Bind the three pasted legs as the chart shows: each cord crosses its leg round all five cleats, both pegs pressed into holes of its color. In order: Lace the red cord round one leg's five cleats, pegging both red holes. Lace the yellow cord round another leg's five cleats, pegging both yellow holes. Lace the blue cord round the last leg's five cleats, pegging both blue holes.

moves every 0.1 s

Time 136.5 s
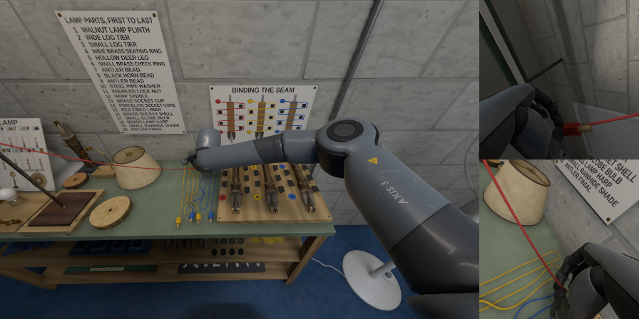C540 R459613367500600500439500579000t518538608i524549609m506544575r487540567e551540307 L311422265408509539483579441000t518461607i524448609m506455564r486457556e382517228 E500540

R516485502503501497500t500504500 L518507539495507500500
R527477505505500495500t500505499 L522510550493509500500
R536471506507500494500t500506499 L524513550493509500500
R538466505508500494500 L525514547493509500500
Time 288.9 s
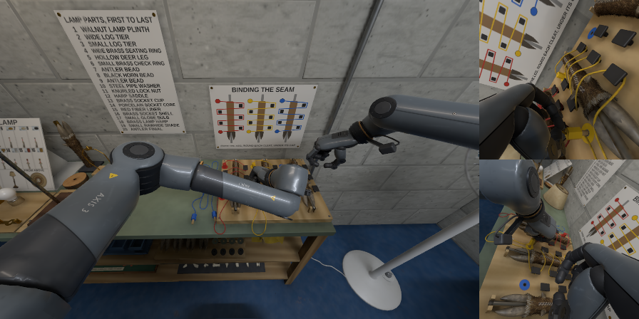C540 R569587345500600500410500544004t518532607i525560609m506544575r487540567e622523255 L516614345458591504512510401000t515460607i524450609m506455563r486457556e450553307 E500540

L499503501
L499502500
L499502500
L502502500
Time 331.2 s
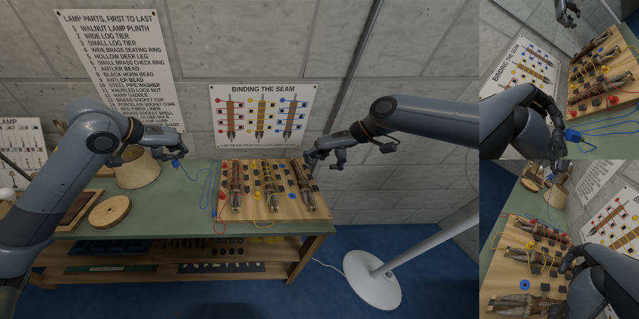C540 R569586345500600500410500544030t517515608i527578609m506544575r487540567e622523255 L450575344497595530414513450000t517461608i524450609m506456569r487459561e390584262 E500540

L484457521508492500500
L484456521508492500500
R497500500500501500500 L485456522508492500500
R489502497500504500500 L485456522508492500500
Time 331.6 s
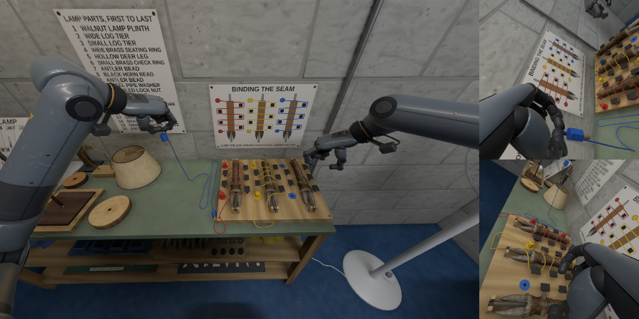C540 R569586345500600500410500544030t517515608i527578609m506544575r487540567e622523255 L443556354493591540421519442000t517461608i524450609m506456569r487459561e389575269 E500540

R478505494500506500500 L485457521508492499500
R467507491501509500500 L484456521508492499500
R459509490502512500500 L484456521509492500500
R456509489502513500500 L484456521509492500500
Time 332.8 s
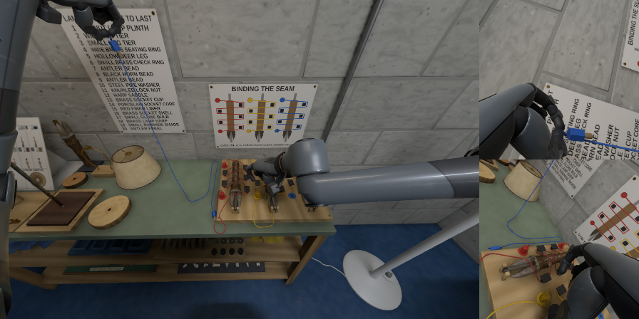C540 R519597331500600506441496581030t517515608i527578609m506544575r487540567e612525276 L417500377475574563445543428000t517461608i524450609m506456569r487459561e394546283 E500540

R455509489502512501500 L457473491507493502500
R455510488502513501500e459507542 L457474490507493502500
R456511489502512501500 L458474488507493502500
R459514491502512501500 L458475485507493502500
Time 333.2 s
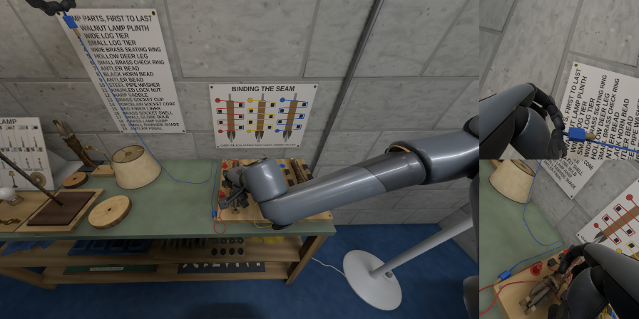C540 R497602326501600509459493591030t517515608i527578609m506544575r487540567e595529294 L396486372465565568452550428000t517461608i524451609m506456569r487459561e390543279 E500540

R464519494502512501500 L460474483507493502500
R469523496502510500500 L462474481506493502500
R475526498501508500500e461517516 L462474479506493502500
R483526499501506500500 L462475478506493503500
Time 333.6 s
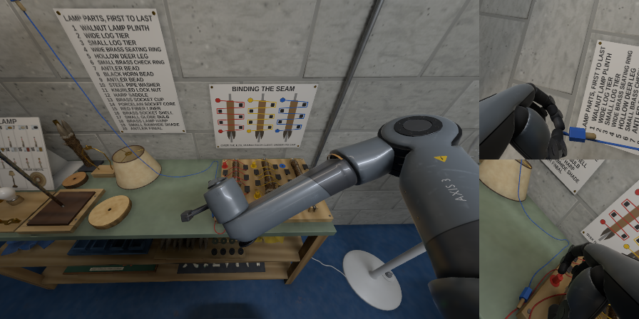C540 R483611324502599510474491596030t517515608i527578609m506544575r487540567e576537304 L378475364457557570458555428000t517461608i524451609m506456569r487459561e387539274 E500540

R489523500501504500500 L464476479506493503500
R494517500501502501500 L472481483505494502500
R498511500 L482487489504496501500
R500505500 L491493495502498501500
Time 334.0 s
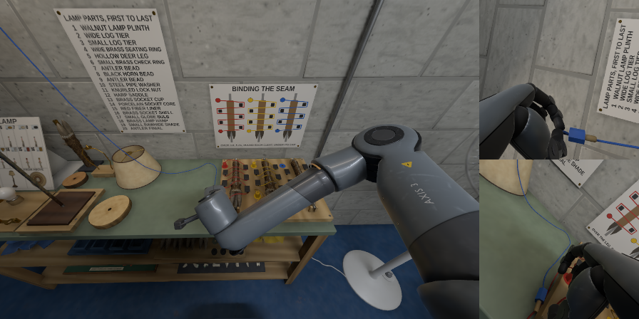C540 R480619324502599511478490597030t517515608i527578609m506544575r487540567e570543306 L366467357450551570462560429000t517461608i524451609m506456569r487459561e386536270 E500540

R500502500500500500500
hold
L500501500
hold
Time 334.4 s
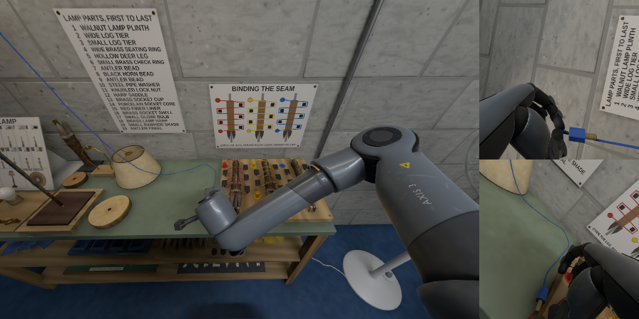C540 R480619324502599511478490597030t517515608i527578609m506544575r487540567e570543306 L365466356449550570462560429000t517461608i524451609m506456569r487459561e386536270 E500540

hold
hold
hold
hold
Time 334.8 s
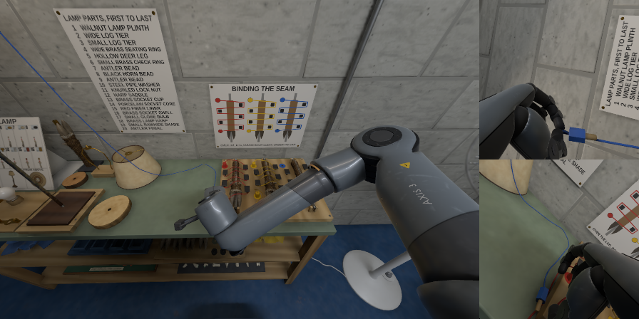C540 R480619324502599511478490597030t517515608i527578609m506544575r487540567e570543306 L365466356449550570462560429000t517461608i524451609m506456569r487459561e386536270 E500540

hold
hold
hold
hold
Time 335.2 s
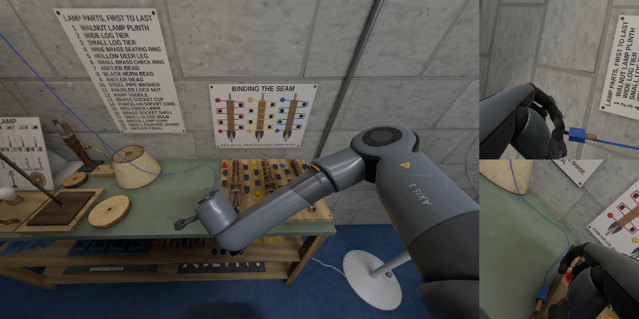C540 R480619324502599511478490597030t517515608i527578609m506544575r487540567e570543306 L365466356449550570462560429000t517461608i524451609m506456569r487459561e386536270 E500540

hold
hold
hold
hold
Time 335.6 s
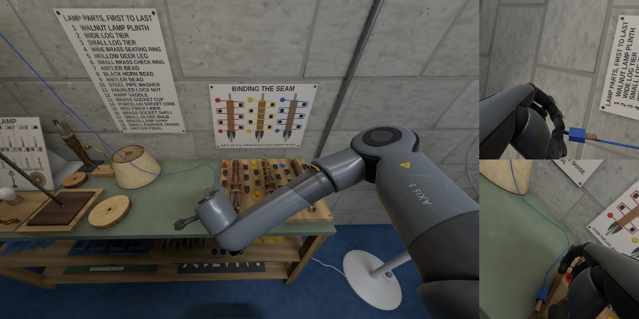C540 R480619324502599511478490597030t517515608i527578609m506544575r487540567e570543306 L365466356449550570462560429000t517461608i524451609m506456569r487459561e386536270 E500540

hold
R499503499499503500500
R499507499497507499500
R498512499496511499500
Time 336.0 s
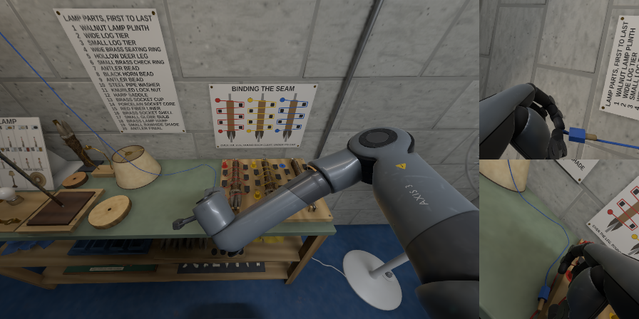C540 R479620324502599510481491598030t517515608i527578609m506544575r487540567e568545307 L365466356449550570462560429000t517461608i524451609m506456569r487459561e385536270 E500540

R498514499497512499500e484510503
R499514499498508499500e487507502
R500513499
R500512499
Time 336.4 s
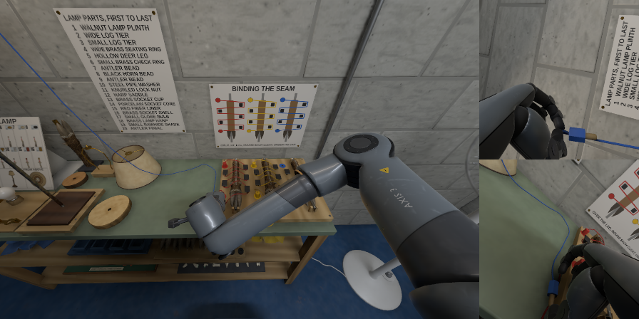C540 R479626323505600505494495600030t517515608i527578609m506544575r487540567e564548307 L365466356449550570462560429000t517461608i524451609m506456569r487459561e386536270 E500540

R501511500
R501509501500500500500
R500506500
R500503500
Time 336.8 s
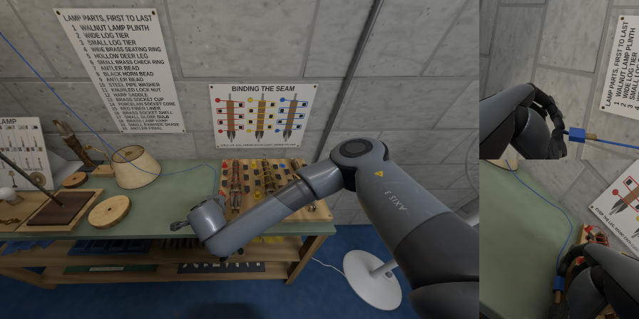C540 R479630323505600505495495600030t517515608i527578609m506544574r487540567e563550307 L365466356449550570462560429000t517461608i524451609m506456569r487459561e386536270 E500540

R500503499
Rm500500501
hold
Rm500500502
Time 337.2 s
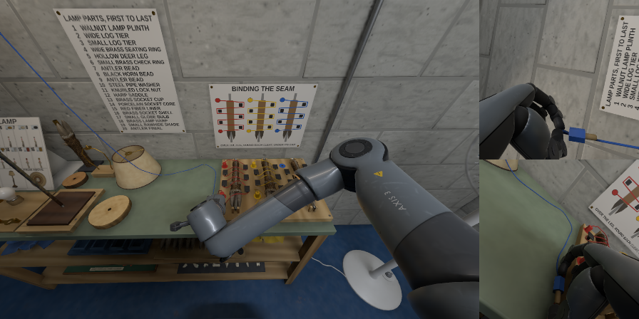C540 R479630323505600505495495600030t517515608i527578609m506544574r487540567e563551307 L365466356449550570462560429000t517461608i524451609m506456569r487459561e385536270 E500540

hold
Rt500504500i500496500m500500501
R500504500t500505500i500495500
Ri500495500
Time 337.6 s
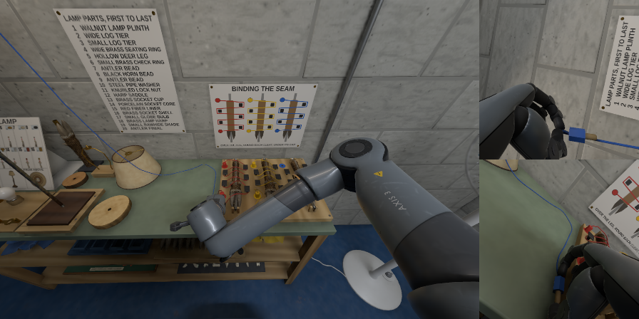C540 R479630323505600505495495600028t517516608i527576609m506544574r487540567e563551307 L365466356449550570462560429000t517461608i524451609m506456569r487459561e385536270 E500540

R500504499t500504500i500495500
Ri500495500
Rt499498500i499495500
Ri499495500
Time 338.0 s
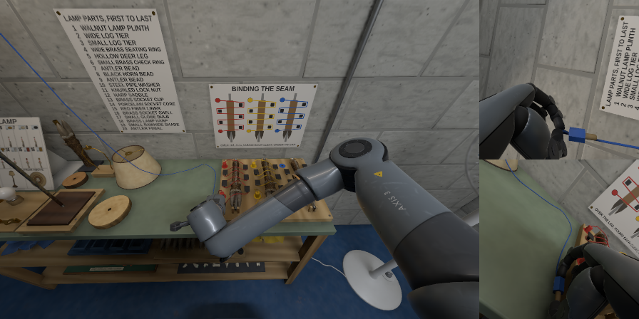C540 R479630323505600506495495600022t518519608i526572609m506544574r487540567e563551307 L365466356449550570462560429000t517461608i524451609m506456569r487459561e385536270 E500540

Rt500501499i500498499m500500501
R499504499499500500500t500504499i500498498m500500498r500501498
R496503499499501500500m500500497r500500497
R492501498499502500500i500497499r500500497
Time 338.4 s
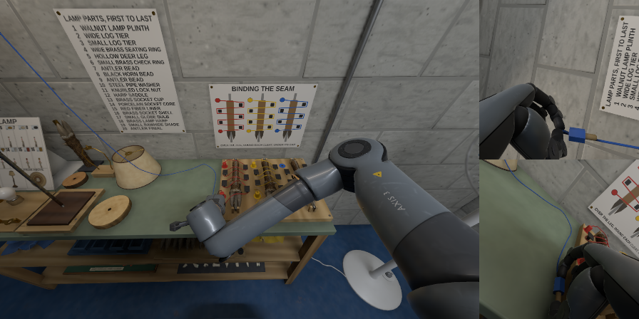C540 R478630324505600506496495600021t517520607i526570608m506544573r487541565e562551307 L365466356449550570462560429000t517461608i524451609m506456569r487459561e385536270 E500540

R486500495499504500500m500500497r500500497
R481500493499505500500
R479500491500506500500t500502500i500498500m500500498r500501498e474506499
R481500491500506500500e476503499
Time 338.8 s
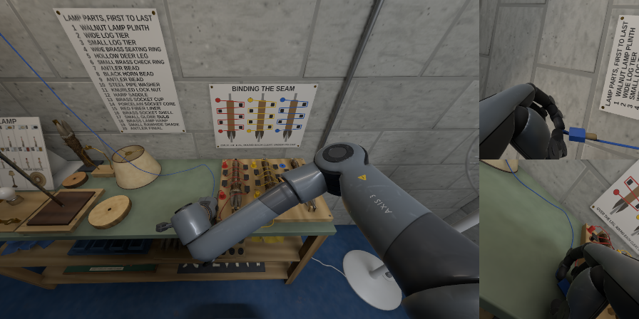C540 R472631321505600504501496600018t517521607i526568608m506544570r487541562e554554307 L365466356449550570462560429000t517461608i524451609m506456569r487459561e385536270 E500540

R486501493500504500500t500502501i500498501m500500505r500500505 L501499500
R492502496500502500500t500505500i500496501r500499505
Rm500500505
Rt500504500i500495500
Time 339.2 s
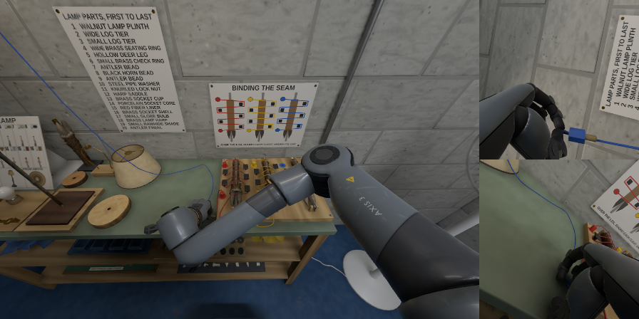C540 R467630318506600504507496600013t518525608i526565609m506544574r487540566e548554307 L365465357449550570462560429000t517461608i524451609m506456569r487459561e386535270 E500540

Rt500503500i500495500
Rt500503500i500495500
R500500500t500503500i500495500
Rt500503500i500495500
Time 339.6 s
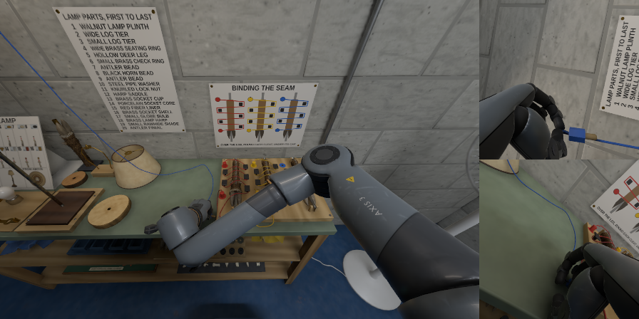C540 R467630319506600504507496600005t518530608i525558609m506544575r487540566e548554307 L365465357449550570462560429000t517461608i524451609m506456569r487459561e386535270 E500540

Rt500503500i500495500
Rt500504500i500495500
Rt500504500i500495500
Rt500504500
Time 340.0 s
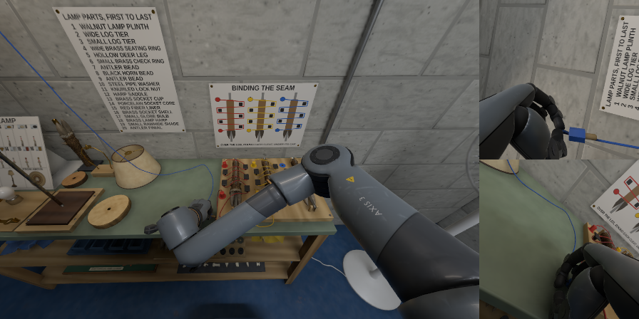C540 R467630319506600504507496600000t518534608i524552609m506544575r487540566e548554307 L365465357449550570462560429000t517461608i524451609m506456569r487459561e386535270 E500540

Rt500504500
Rt500505500
Rt500505500
Rt500505500
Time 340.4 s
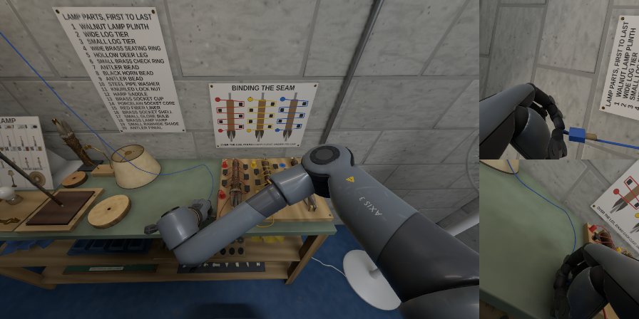C540 R467630319506600504507496600000t518538608i524551609m506544575r487540566e548554307 L365465356449550570462560429000t517461608i524451609m506456569r487459561e386535270 E500540

R500499500
R500494500t500500499i500502499
R501488500500499500500t500495499i501506499
R502482502500493500500t500492499i501508499
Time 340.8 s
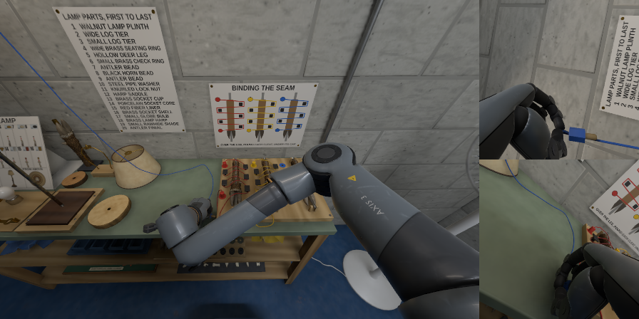C540 R467628319505600504506496600000t517539608i525554609m506544575r487540566e549553307 L365465357449550570462560429000t517461608i524451609m506456569r487459561e386535270 E500540

R503480506499486500500i501507500
R505483510499478499500
R507488512499472499500e533481500
R508492513498469500500e534481497
